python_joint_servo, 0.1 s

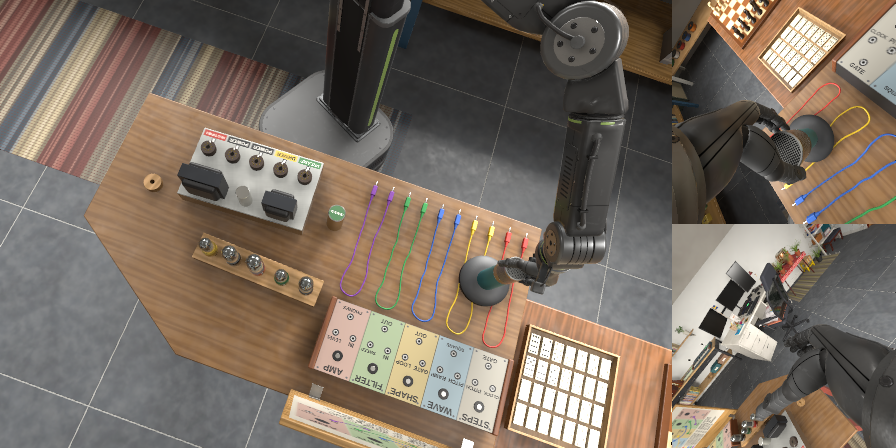R joints 41 47 -13 109 78 -65 88, 563 -188 1291, 15 96 -25, 91 -23 -35, 81, tips 13 -10 103, 18 89 104, 3 90 105, -11 90 102, -24 88 86. L joints 28 99 -82 59 122 -48 68, 196 735 974, 20 -43 -88, 39 -79 47, 50, tips 12 -4 104, 20 -67 105, 5 -68 105, -8 -34 49, -18 -33 44. Torso joints 858. Base. Camera 599 571 1821, -23 -16 -96, -75 66 7
right.servo_j([0.714, 0.828, -0.235, 1.908, 1.357, -1.141, 1.542])
right.gripper.move(0.081)
right.move_thumb(0.013, -0.010, 0.103)
right.move_index(0.018, 0.089, 0.104)
right.move_middle(0.003, 0.090, 0.105)
right.move_ring(-0.011, 0.090, 0.102)
right.move_little(-0.024, 0.088, 0.086)
left.servo_j([0.481, 1.731, -1.437, 1.029, 2.138, -0.843, 1.183])
left.gripper.move(0.050)
left.move_thumb(0.012, -0.004, 0.104)
left.move_index(0.020, -0.067, 0.105)
left.move_middle(0.005, -0.068, 0.105)
left.move_ring(-0.008, -0.034, 0.049)
left.move_little(-0.018, -0.033, 0.044)
torso.move(0.858)
base.move(0.000, 0.000, 0.000)

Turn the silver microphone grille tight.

right.servo_j([0.715, 0.827, -0.236, 1.909, 1.355, -1.142, 1.544])
left.servo_j([0.574, 1.704, -1.504, 0.966, 2.242, -0.793, 0.391])
left.gripper.move(0.035)
left.move_thumb(0.012, -0.017, 0.104)
left.move_index(0.020, -0.062, 0.105)
left.move_middle(0.005, -0.062, 0.103)
left.move_ring(-0.008, -0.034, 0.048)
